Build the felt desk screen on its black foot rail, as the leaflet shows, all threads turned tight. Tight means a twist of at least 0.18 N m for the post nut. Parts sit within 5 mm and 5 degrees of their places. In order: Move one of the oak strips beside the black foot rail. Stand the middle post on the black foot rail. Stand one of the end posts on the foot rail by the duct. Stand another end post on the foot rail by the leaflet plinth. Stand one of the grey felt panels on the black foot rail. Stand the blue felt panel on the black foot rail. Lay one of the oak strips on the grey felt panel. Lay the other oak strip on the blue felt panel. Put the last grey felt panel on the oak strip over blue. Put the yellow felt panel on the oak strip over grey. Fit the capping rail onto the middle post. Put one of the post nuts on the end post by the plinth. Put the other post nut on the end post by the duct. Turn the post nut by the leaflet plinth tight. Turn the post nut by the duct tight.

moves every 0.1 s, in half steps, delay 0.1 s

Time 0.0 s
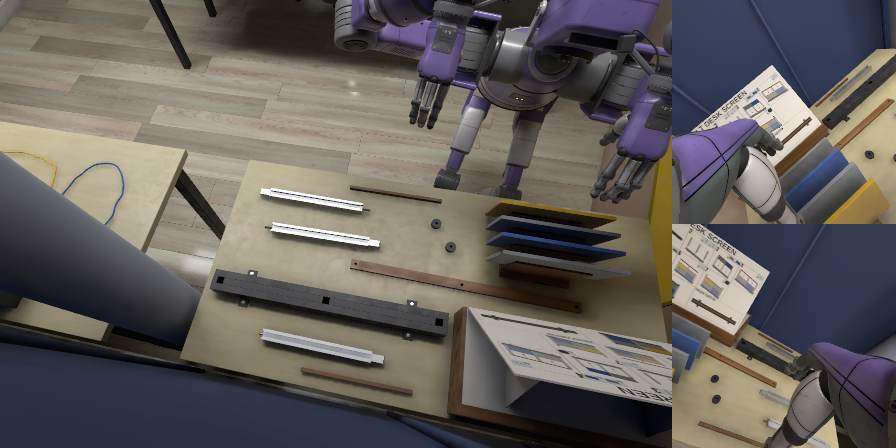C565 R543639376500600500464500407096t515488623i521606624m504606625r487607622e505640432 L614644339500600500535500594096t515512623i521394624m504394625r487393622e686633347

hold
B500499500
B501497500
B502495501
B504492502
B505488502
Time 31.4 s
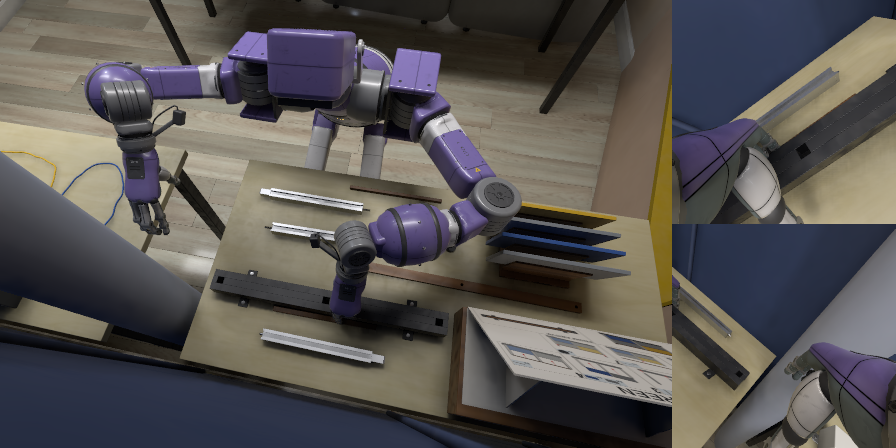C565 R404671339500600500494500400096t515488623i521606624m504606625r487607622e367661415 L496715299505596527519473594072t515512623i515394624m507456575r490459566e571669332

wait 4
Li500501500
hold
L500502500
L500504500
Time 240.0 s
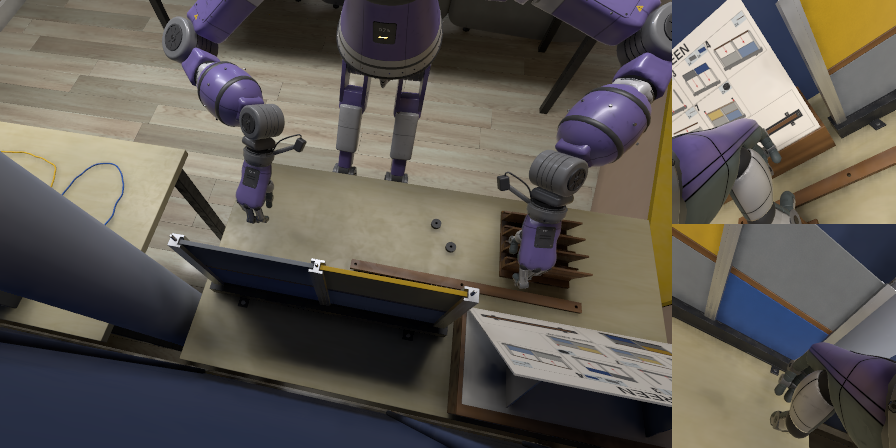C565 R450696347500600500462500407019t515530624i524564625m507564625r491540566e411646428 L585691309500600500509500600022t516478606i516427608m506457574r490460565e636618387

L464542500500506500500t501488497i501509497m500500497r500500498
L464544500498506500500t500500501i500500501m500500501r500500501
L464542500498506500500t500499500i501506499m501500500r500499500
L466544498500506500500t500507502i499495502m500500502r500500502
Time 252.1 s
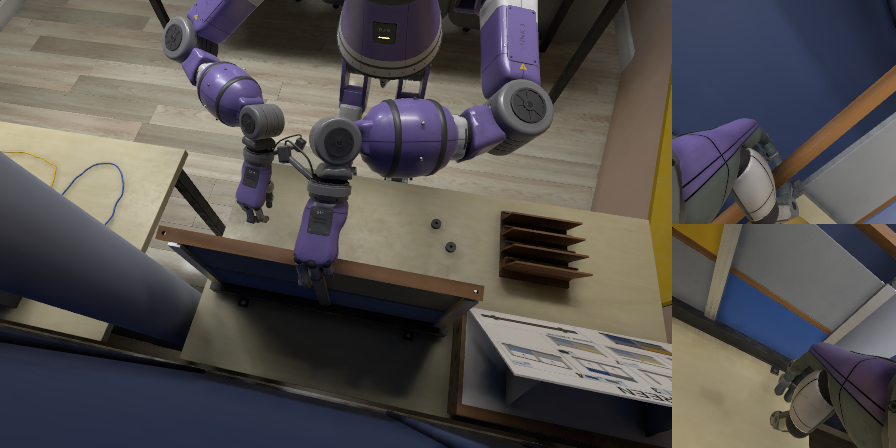C565 R450696347500600500462500407019t515530624i524564625m507564625r491540566e411647428 L486649294500597476523524594006t518469606i519441606m506455564r490462558e565619346

L500498500488500501500
L502500500486500500500
L500498500486500500500
L500498500484502500500
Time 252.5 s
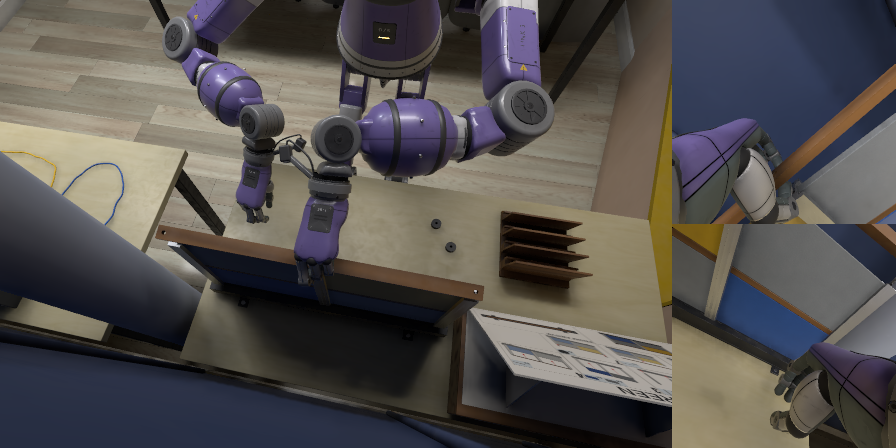C565 R450696347500600500462500407019t515530624i524564625m507564625r491540566e411647428 L486649294500595469523530593006t518469606i519441606m506455564r490462558e565620346

L500498500484502500500e508500501
L500498500486500500500
L500498500488500499500
hold
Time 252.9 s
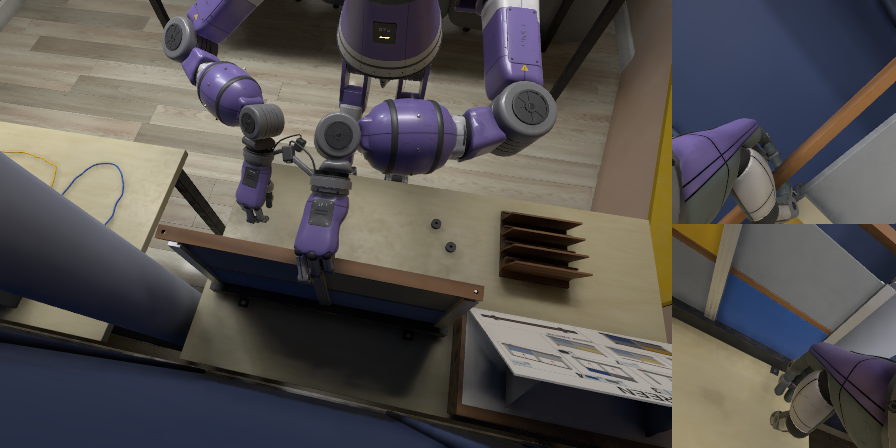C565 R450696347500600500462500407019t515530624i524564625m507564625r491540566e411646429 L486648293500591459523540588006t518469606i519441606m506455564r490462558e567620346

hold
L500498500
hold
hold
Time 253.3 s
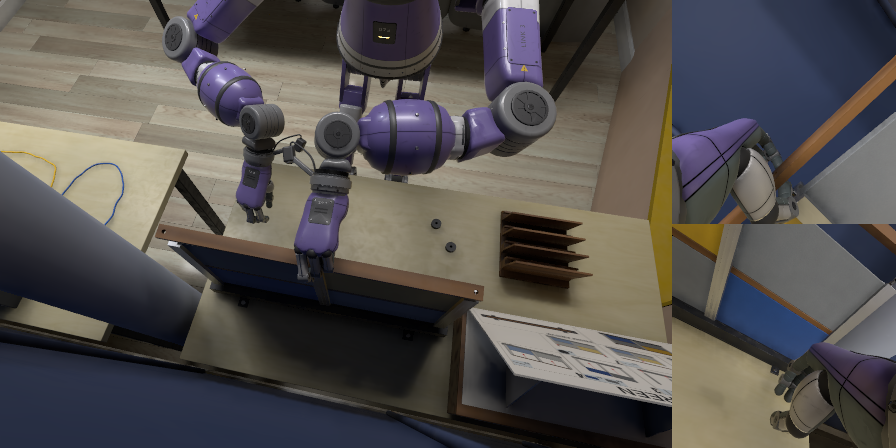C565 R450696347500600500462500407019t515530624i524564625m507564625r491540566e411646429 L486648293500590456523543587006t518469606i519441606m506455564r490462558e567620347

L500500500496500500500
L500500500492500499500
L500500502492500497500
L498500502492500497500
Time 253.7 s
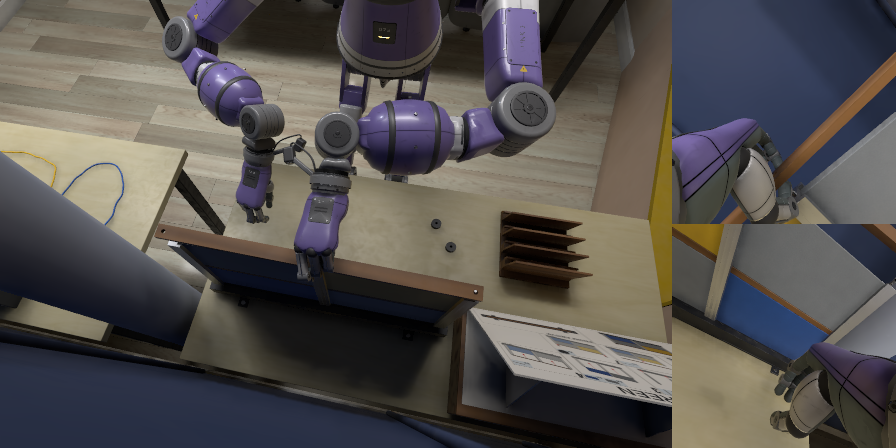C565 R450696347500600500462500407019t515530624i524564625m507564625r491540566e411646429 L486648293501588453524546586006t518469606i519441606m506455564r490462558e567621347

L498498502492500497500
L500500502492500497500
L500500500494500499500
L500504500494500499500
